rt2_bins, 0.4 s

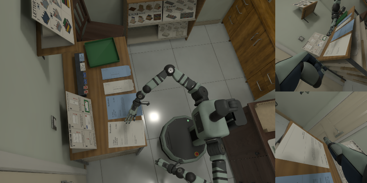R 600 -162 896, 17 20 -97, 59 76 26, 23, tips 47 87 62, 22 117 85, 4 129 85, -15 122 82. L 472 219 957, 26 -21 -94, -75 57 -34, 0, tips 18 -37 67, 15 -40 104, 5 -37 63, -9 -34 56. Base. Camera 750 282 2589, -13 -36 -93, -98 17 7

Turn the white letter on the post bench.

0 176 152 89 123 133 147 181 128 128 128 128 128 128 128 128 128 128 128 128 128 128 128 128 128 128 255 128 128 128 128 128 128 128 128 128 128 128 128 128 128 128
